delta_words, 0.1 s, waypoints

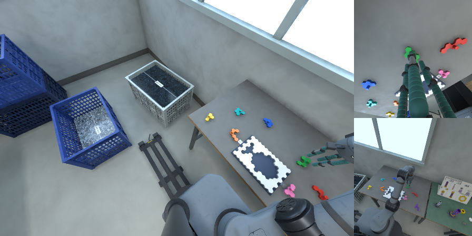R 689 637 135, -1 100 0, 52 0 -86, 37. Base. Camera 1505, 0 86 51, 100 0 0

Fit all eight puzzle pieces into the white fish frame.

R right 3 down 14 near 2 tipright 1 close 5 B500500500
